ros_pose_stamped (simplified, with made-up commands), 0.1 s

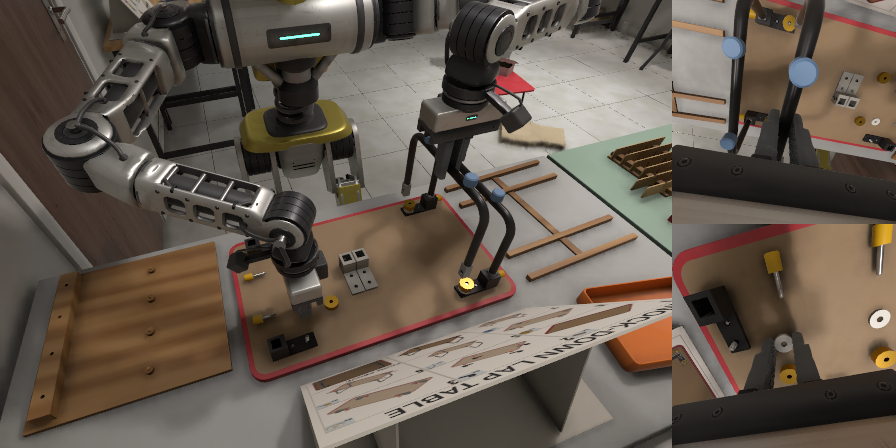R 467 -97 38, 0 0 -100, -100 -6 0, 20. L 396 175 217, 0 0 -100, 6 -100 0, 13. Base. Camera 813 -124 591, -67 17 -72, 27 96 -2
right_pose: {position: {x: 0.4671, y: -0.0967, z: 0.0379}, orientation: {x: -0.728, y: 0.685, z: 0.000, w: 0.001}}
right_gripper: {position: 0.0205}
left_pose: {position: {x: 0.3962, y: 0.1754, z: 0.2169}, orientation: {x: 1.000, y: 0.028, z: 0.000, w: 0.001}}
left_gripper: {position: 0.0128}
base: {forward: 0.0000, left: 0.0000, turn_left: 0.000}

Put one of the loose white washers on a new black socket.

right_pose: {position: {x: 0.4795, y: -0.0985, z: 0.0549}, orientation: {x: -0.728, y: 0.685, z: 0.000, w: 0.001}}
right_gripper: {position: 0.0000}
left_pose: {position: {x: 0.3960, y: 0.1754, z: 0.2174}, orientation: {x: 1.000, y: 0.028, z: 0.000, w: 0.001}}
left_gripper: {position: 0.0000}
